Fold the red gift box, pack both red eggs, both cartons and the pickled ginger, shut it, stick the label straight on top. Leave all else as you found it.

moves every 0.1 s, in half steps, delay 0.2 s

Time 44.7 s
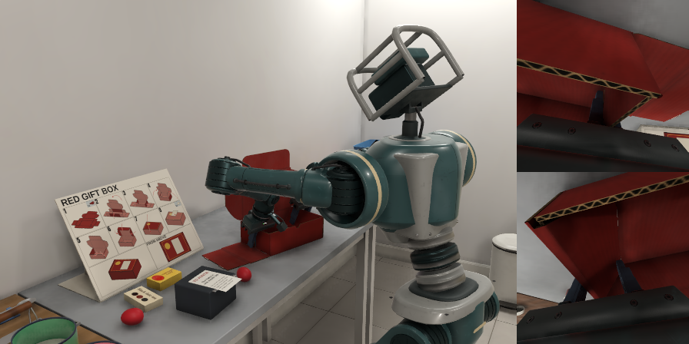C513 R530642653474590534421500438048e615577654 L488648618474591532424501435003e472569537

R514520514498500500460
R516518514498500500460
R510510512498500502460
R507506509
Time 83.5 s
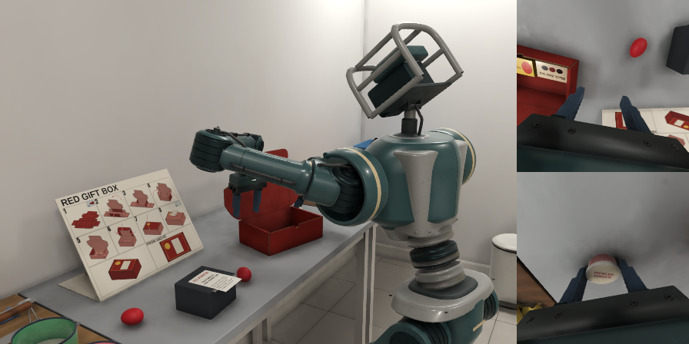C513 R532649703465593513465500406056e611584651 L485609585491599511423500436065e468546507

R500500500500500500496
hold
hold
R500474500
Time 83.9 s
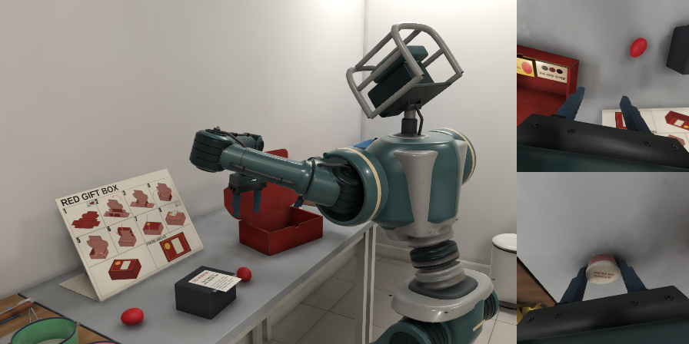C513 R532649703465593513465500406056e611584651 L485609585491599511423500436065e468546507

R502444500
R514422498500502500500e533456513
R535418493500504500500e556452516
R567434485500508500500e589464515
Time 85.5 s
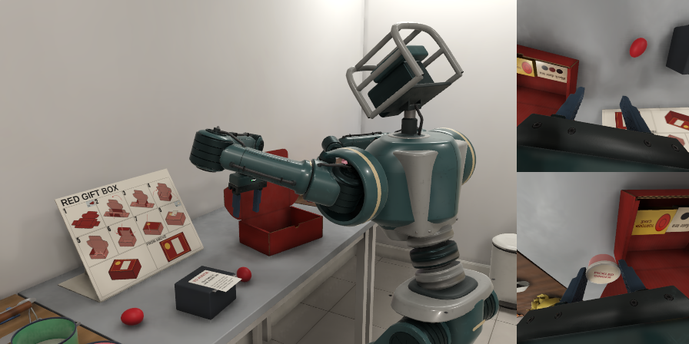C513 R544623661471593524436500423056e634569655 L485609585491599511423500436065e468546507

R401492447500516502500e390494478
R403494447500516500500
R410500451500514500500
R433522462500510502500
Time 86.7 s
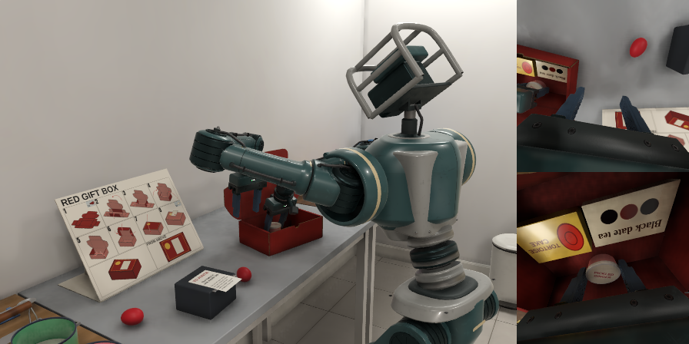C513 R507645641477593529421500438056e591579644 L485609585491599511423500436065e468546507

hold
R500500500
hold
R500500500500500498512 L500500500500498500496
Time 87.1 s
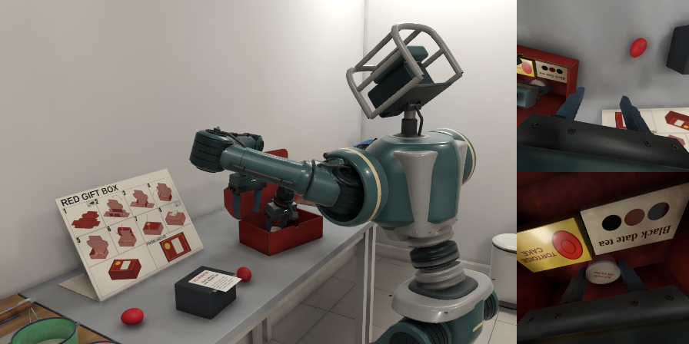C513 R507648641476593529421500438056e591582644 L485609585491599511423500436065e468546507

hold
hold
hold
R500494500 L501504496500502500500
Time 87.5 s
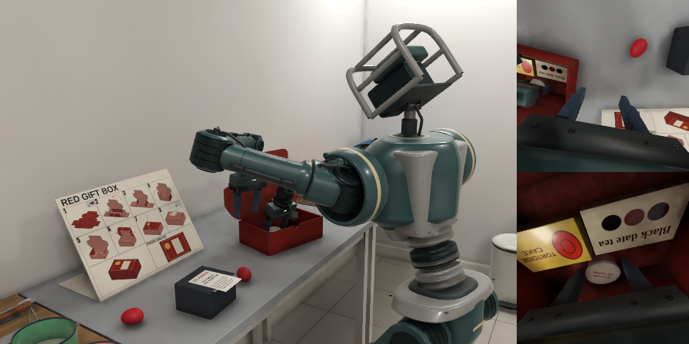C513 R507648641477593529421500438068e590582643 L485609585491599511424500436061e468546507

R500466500 L498518473498510498500
R500434500 L495532449494516497500
R500412500 L495538437495520495500
R504404501e509444509 L497540437495520495500
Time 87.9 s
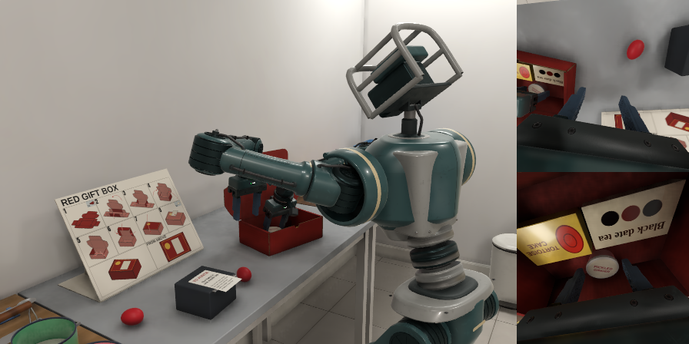C513 R507643641477593529421500438068e591580644 L484612581492599510420500439061e468548505

R528410504498500498500 L497540437492520497500e500524445
R553422508495500495500 L497540437492520497500e503520450
R581446512491498493500 L498540443494518497500e503522448
R601468515489498490500 L497544449495516495500
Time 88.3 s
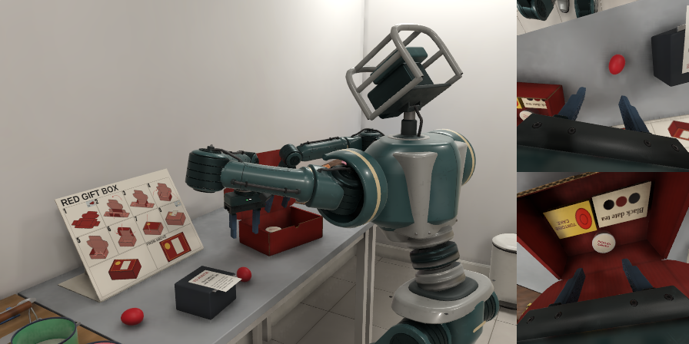C513 R511623641478593528422500438068e594569646 L483621567496600506412500452061e467554492

R607474515489500492500 L499546465496510497500
R609476516489500490500 L501548482498506500500
R607478517489498490500 L501528494
R607476517489498490500
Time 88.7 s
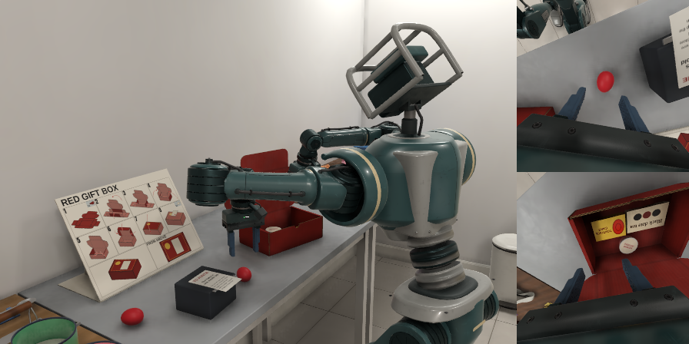C513 R530615644482596522422500437068e611564653 L483630558499600504408500461061e468559483

R611476516487498490500 L500500500
R601478513489498490500
R563488509493500493500
R522496503
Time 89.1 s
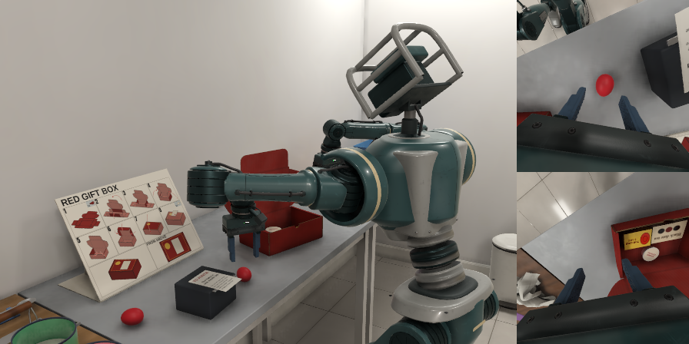C513 R556609648489599513423499436068e633563655 L483633557499600503407500462061e468561483

hold
hold
L498524500500500500496
L496550497500498500500
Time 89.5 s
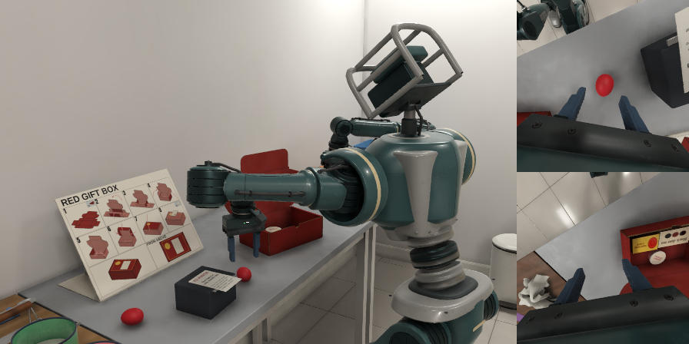C513 R562608649491599511423500436068e640563655 L483633557499600503407500462061e468561483

L496558497
L496554497500498500496
L498542498
L500528500500500500496
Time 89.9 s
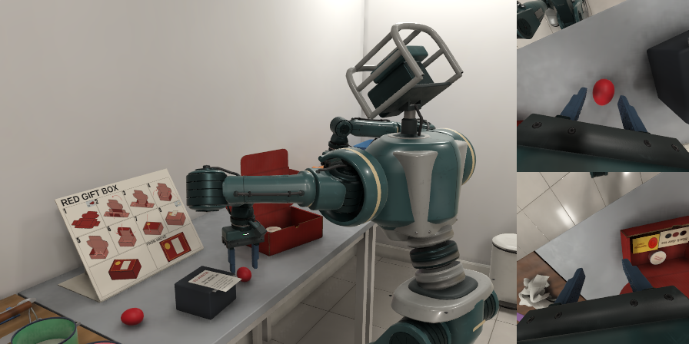C513 R562608649491599511423500436068e640563655 L482643557499600503408500461053e467563485

L500516500
L500504500500500500496
hold
L500500500500500500496
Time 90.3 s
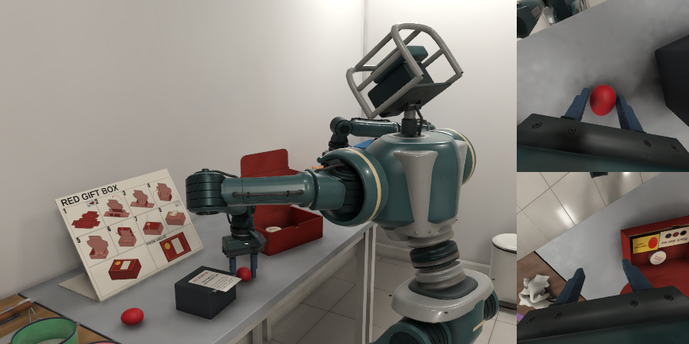C513 R562608649491599511423500436068e640563655 L482649556499600503408500461045e467565487

L500500500
L500500500500500500496
hold
L500500500500500500496
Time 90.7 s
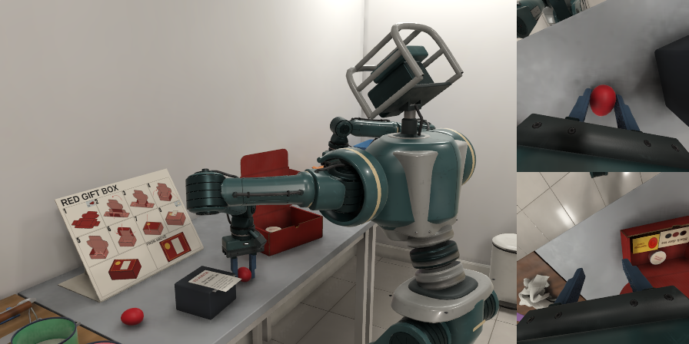C513 R562608649491599511423500436068e640563655 L482649556499600503408500461040e467565487

hold
hold
L500472500
L501442504
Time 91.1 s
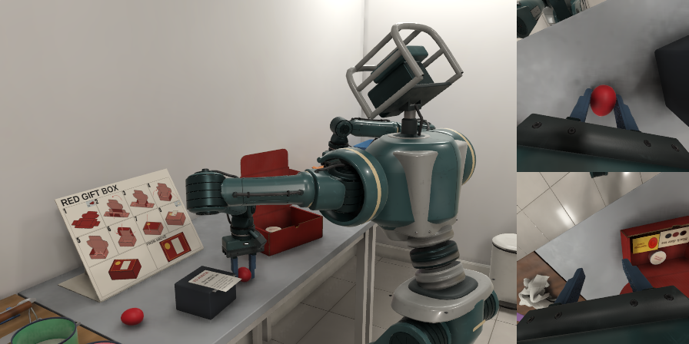C513 R562608649491599511423500436068e640563655 L482649556499600503408500461039e467565487

L503422521502498500500
L506420543504496503500
L509440576505492505500
L513466603507490505500
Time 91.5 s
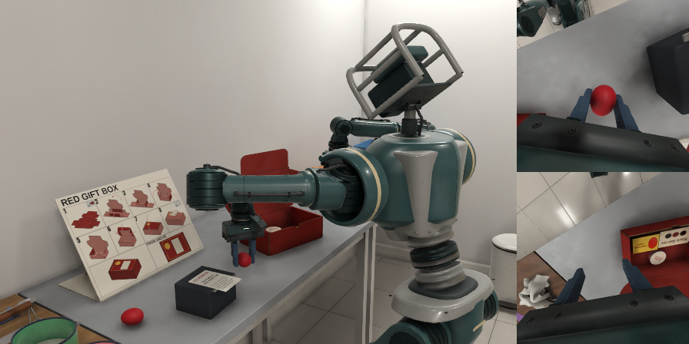C513 R562608649491599511423500436068e640563655 L482636559498600504408500460039e467563485

L518478616509488505500
L517480618509488505500
L518480616509488505500e513484607
L516480615511488506500e522482602
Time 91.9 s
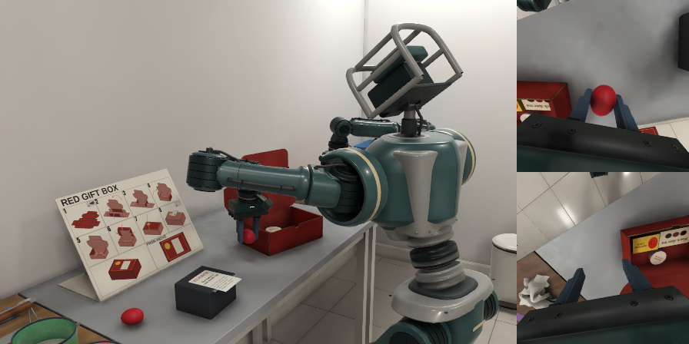C513 R562608649491599511423500436068e640563655 L486628582494599509412499453039e466557504

L515478617511488506500e528484599
L515478617511488506500
L515480617511488508500
L514484611509490507500
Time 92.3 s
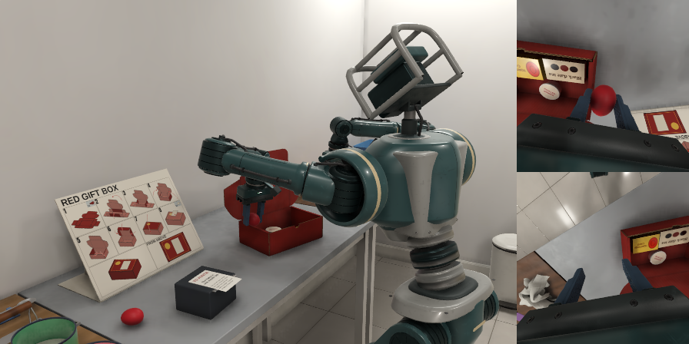C513 R562608649491599511423500436068e640563655 L490623608490598515417500445039e470554527

L511506589507492505500
L508536560506494503500
L502566531e516530531
L499584508
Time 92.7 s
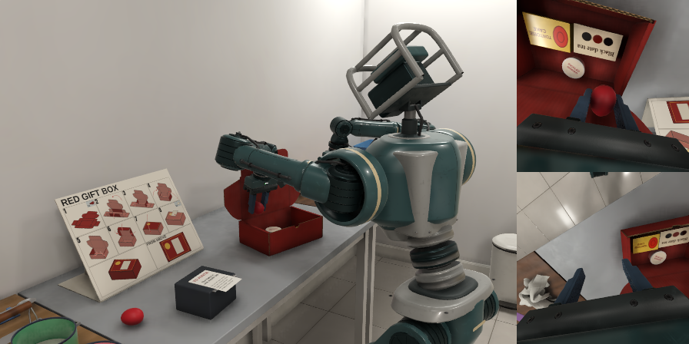C513 R562608649491599511423500436068e640563655 L494623629485597519421500439039e479555547

L498588498502500502500
L498578498
L498556498
L498534498
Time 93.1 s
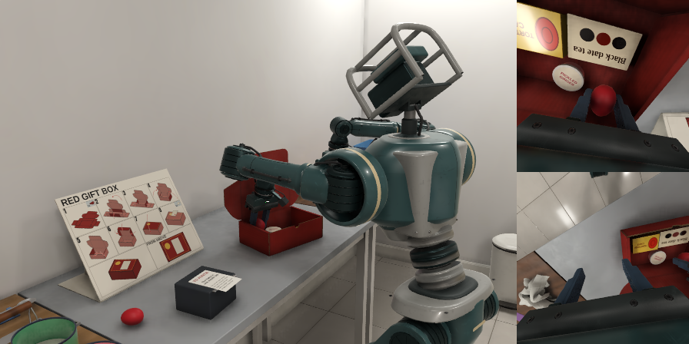C513 R562608649491599511423500436068e640563655 L494638632484597520422500438039e481563552

L500516500
L500504500
hold
hold
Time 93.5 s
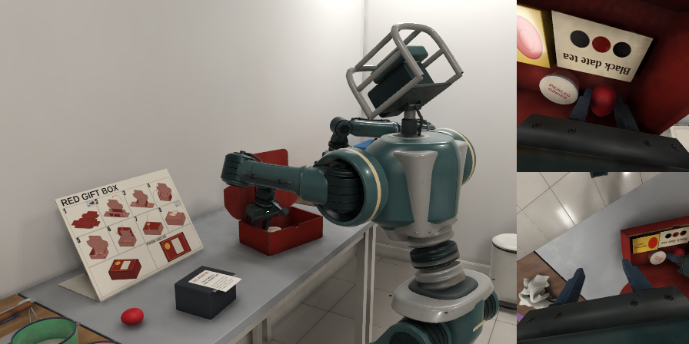C513 R562608649491599511423500436068e640563655 L494647632484597520422500438039e481568553

hold
hold
L500500500500500500510
L500500500500500500509
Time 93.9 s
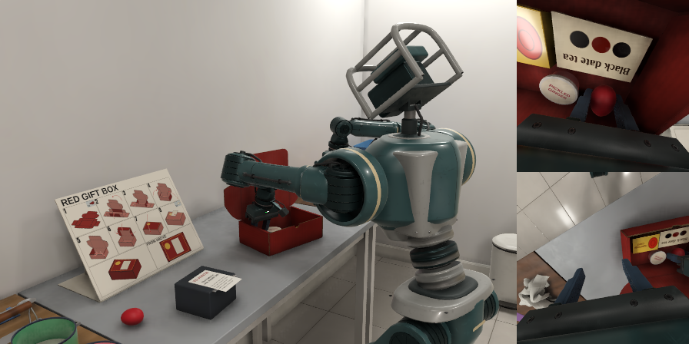C513 R562608649491599511423500436068e640563655 L494647631484597520422500438039e481568552

hold
hold
R518500499 L500480500
R551500495 L500444500e497464493
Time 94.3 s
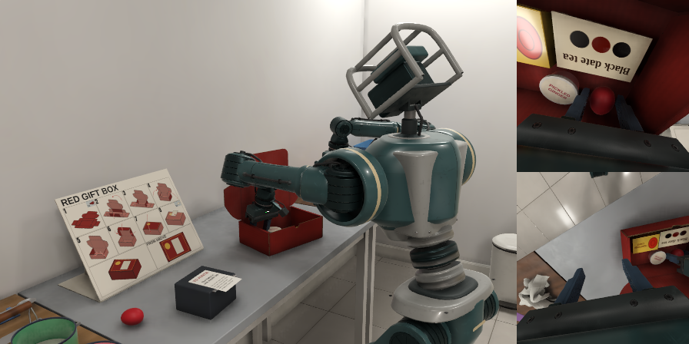C513 R562608649491599511423500436068e640563655 L494647631484597520422500438048e481568552

R576500493 L500412502e496448487
R582500494 L500394500e496442483
R561500495 L500414500
R527500498 L500460500
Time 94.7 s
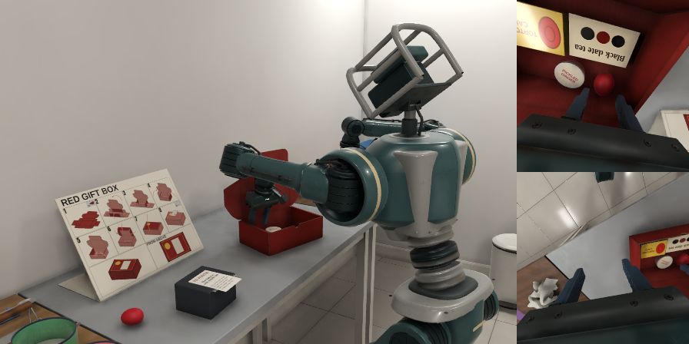C513 R574608648491599511423500436068e649564653 L494633631484597520422500438048e481562551

hold
R498500500
hold
L500500500500500500513
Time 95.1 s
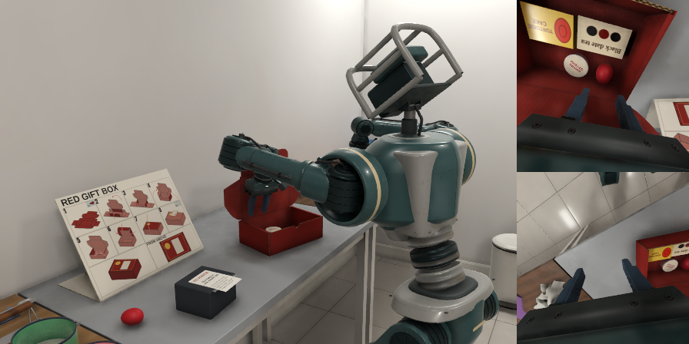C513 R579608647491599511423500436068e658565650 L493625631484597520422500438048e481556550

L487490478500508498500
L468476445500522498500
L453478418500534500500
L445494405500538500500e451498394
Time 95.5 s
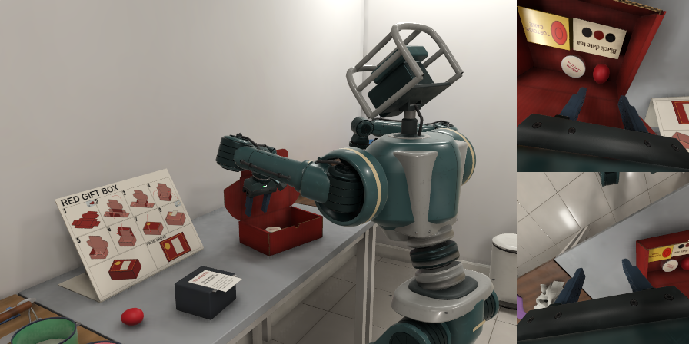C513 R579608647491599511423500436068e657565650 L491623628485597521419500442061e479556547

L444508401498540498500e458504385
L444510399498542498500
L444508399498542500500
L442508399498540500500
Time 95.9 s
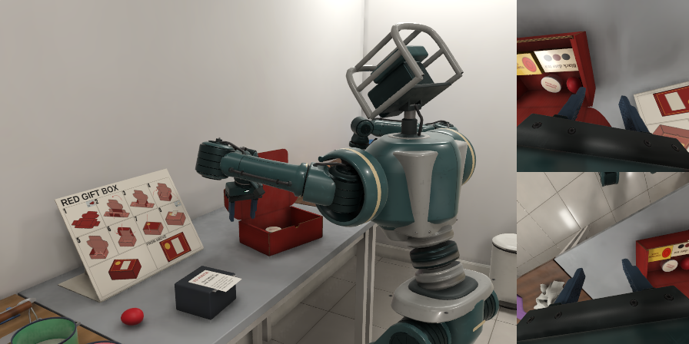C513 R579608647491599511423500436068e657565650 L481621610491597525407500464061e469555524

L442508399498542500500
L442508399500542500500
L442508399500544500500e514518401
Re500494500 L442508399498546500500e518514416
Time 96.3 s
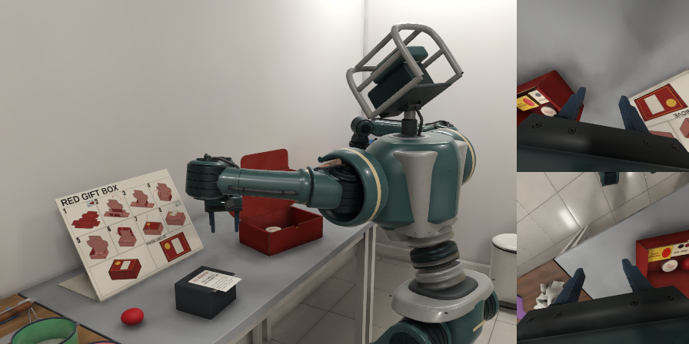C513 R579608647491599511423500436068e657565650 L466623584500597526400500500061e465560498

L440504400498546500500
L438506398500548500500
L440506400500550500500
L438504398498552500500
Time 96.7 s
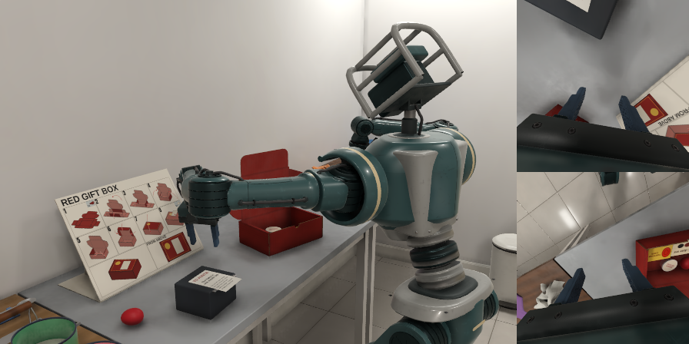C513 R579608647491599511423500436068e657564650 L455624564508597525404500529061e469565478

L438502398498552500500
L438504400500552500500
L438504400500552500500
L436502398500552502500
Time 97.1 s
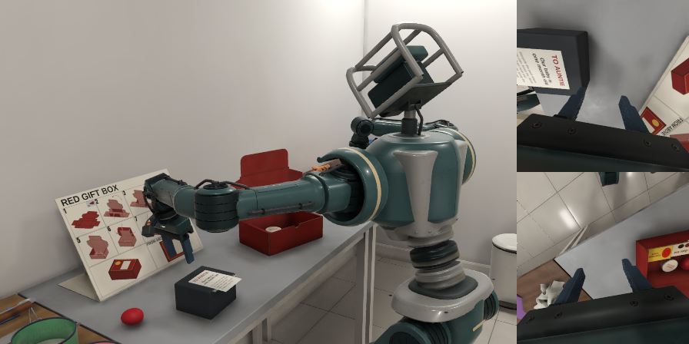C513 R579608647491599511423500436068e658564650 L439625539518596520425500566061e474568468

L436502398498552502500
L436504398498552500500
L444518411498544500500
Re500500498 L459540433500534502500e489498521
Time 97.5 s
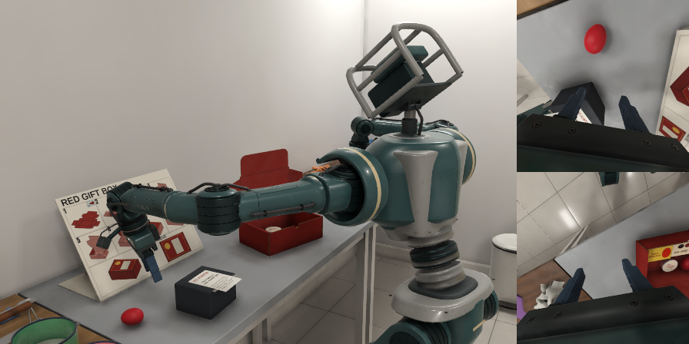C513 R579608647491599511423500436068e658564650 L425626516524596512456500590061e475568467

L475538460500522502500
L488516486
hold
hold
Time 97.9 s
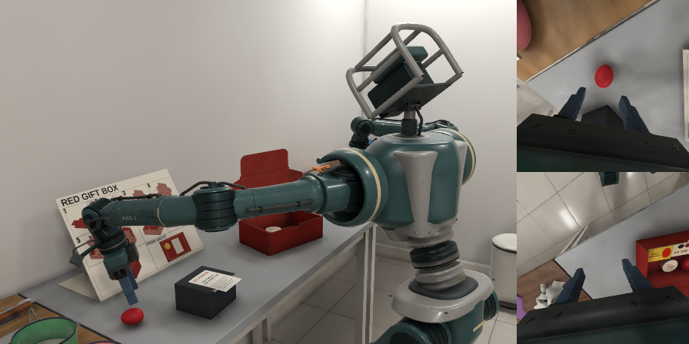C513 R579608647491599511423500436068e658564650 L418632504526596507476499597061e473568470

L498526500498500500496
L496550497
L495558495
L495554495500502502496
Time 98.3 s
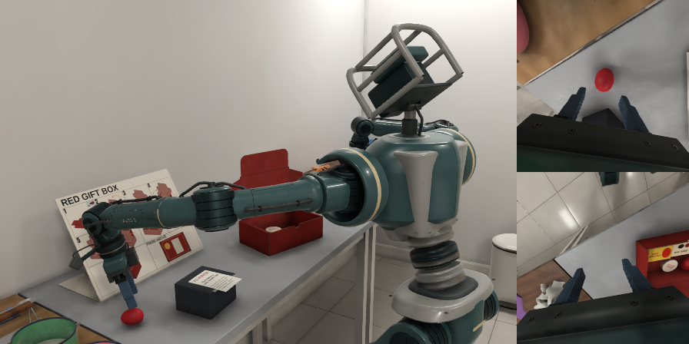C513 R579608647491599511423500436068e657564650 L418636504526596506476500597057e472569471

L496542497
L500528498502500500496
L500514500
L500504500500500500496
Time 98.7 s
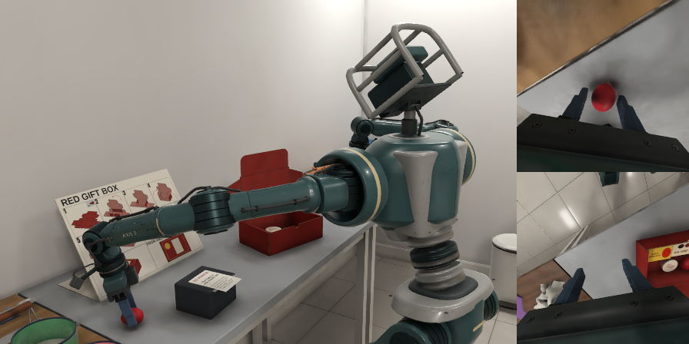C513 R579608647491599511423500436068e657564650 L417647503525597506477500597050e471572475

hold
L500500500500500500496
hold
L500500500500500500496
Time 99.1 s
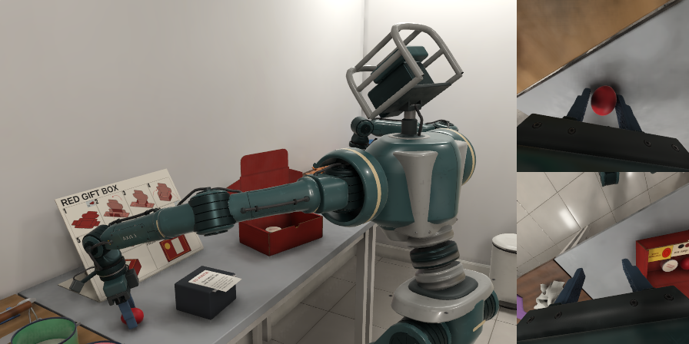C513 R579608647491599511423500436068e657564650 L417648503525597506477500597042e470572475

hold
L500498500500500500496
hold
L500500500
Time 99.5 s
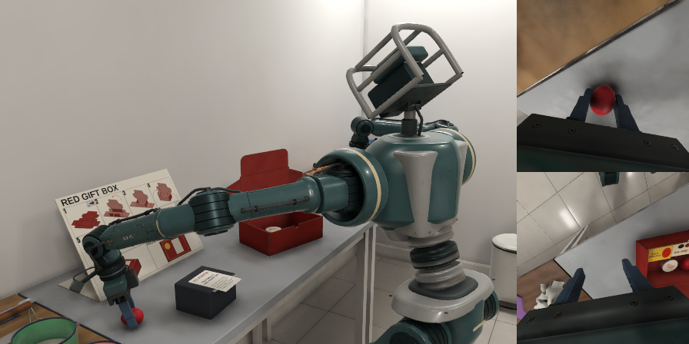C513 R579608647491599511423500436068e657564650 L417648503525597506477500597039e470572475

hold
hold
L500472502
L501440504500498500500
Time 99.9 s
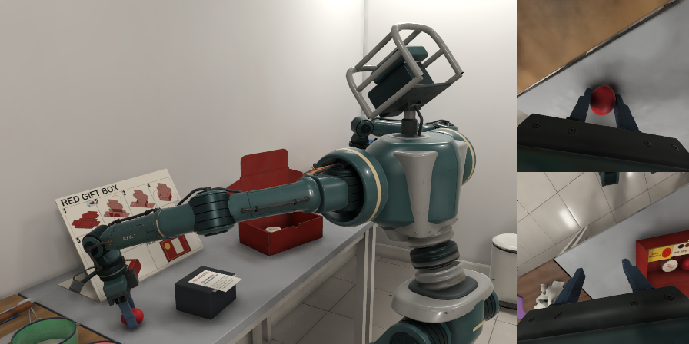C513 R579608647491599511423500436068e657564650 L417648503525597506477500597039e470572475

L512422516500492500500
L527418534500486500500
L548438561500474500500
L563462584500464500500
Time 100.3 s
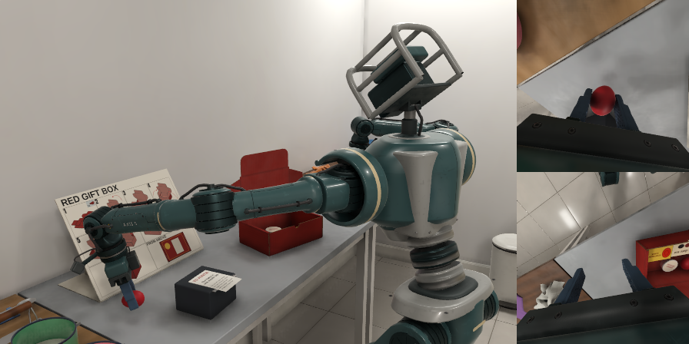C513 R579608647491599511423500436068e657564650 L419635505525597507473500596039e472570471

L569474593500460500500
L571476595500458498500
L573478595502458498500
L571480597502458498500e497490508
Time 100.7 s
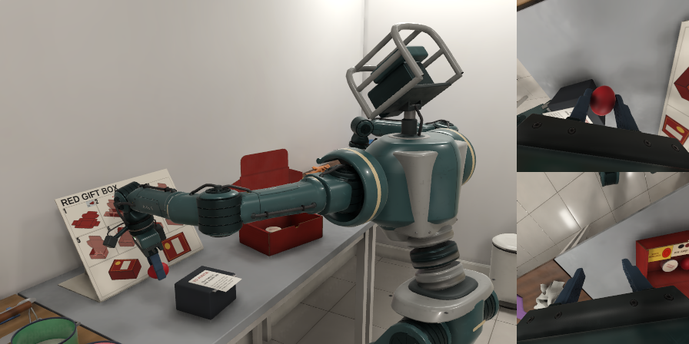C513 R579608647491599511423500436068e657564650 L432626523521597513448500586039e475569465

L571484597502458498500e491488519
L569488599500458500500e486488528
L569492599500458500500e482488540
L567494599500458498500e479484547
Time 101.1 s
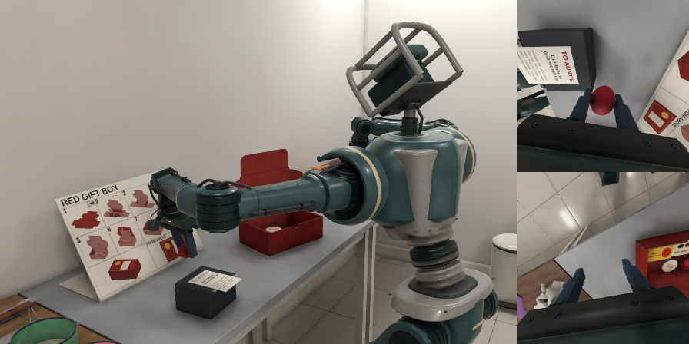C513 R579608647491599511423500436068e658563650 L447622544517597519424500565039e475567467

L565496598502458498500e477482559
L565498598502460500500
L565498598500460500500
L565498598500462500500
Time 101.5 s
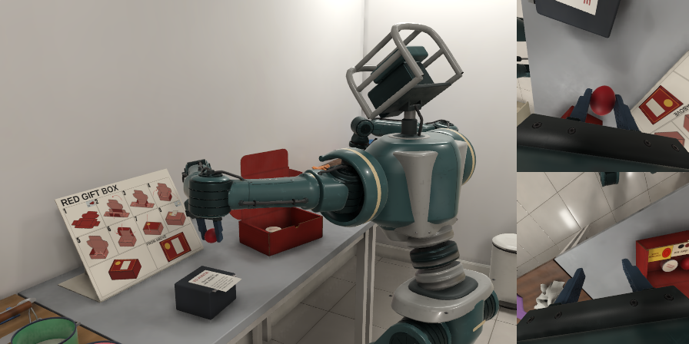C513 R579608647491599511423500436068e657564650 L462621566510597524408500539039e470564477

L565498598500464500500e488476599
L565496598502464500500e495474602
L563496596502464500500e504478610
L563498596502464500500e514480615
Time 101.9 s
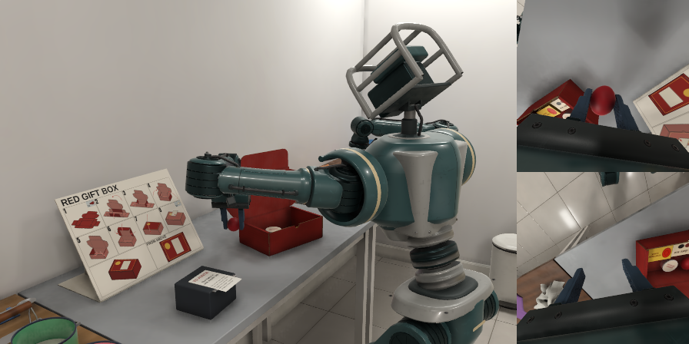C513 R579608647491599511423500436068e657564650 L477620588503597525401500512039e466559497

L563498598502464500500e524482617
L563496598500464500500e534486616
L565496596500466500500e544490615
L565496596502466500500e553490609
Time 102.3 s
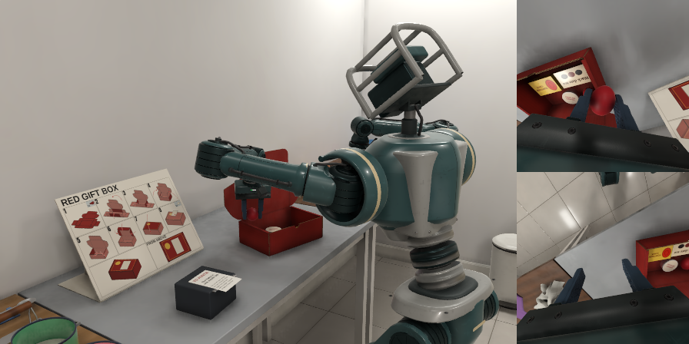C513 R579608647491599511423500436068e657564650 L489620607497597525401500488039e468555523

L563496598502466500500
L565496598502464502500
L565496596502466502500
L561500594502468500500e591510586
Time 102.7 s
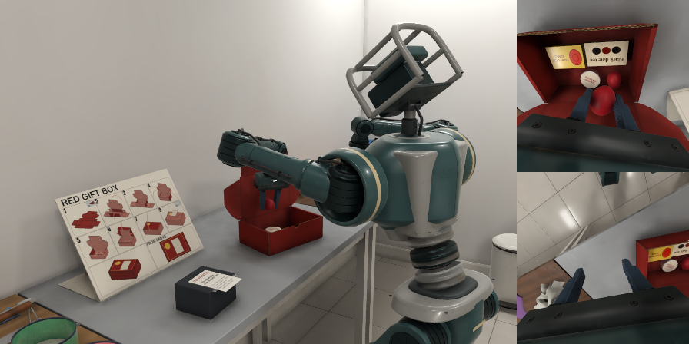C513 R579608647491599511423500436068e657564650 L504619629491597523407500462039e480553548

L550520576502474500500
L533542551502482502500
L515568524502490500500
L501584506
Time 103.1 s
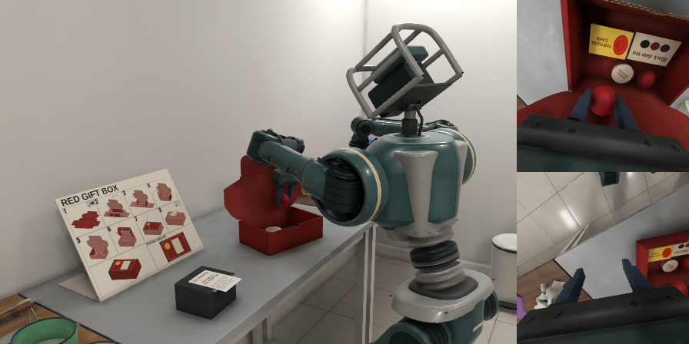C513 R579608647491599511423500436068e657564650 L518622650485597520420500440039e499556567

L498586500
L498580498e507540507
L498558498
L500534498
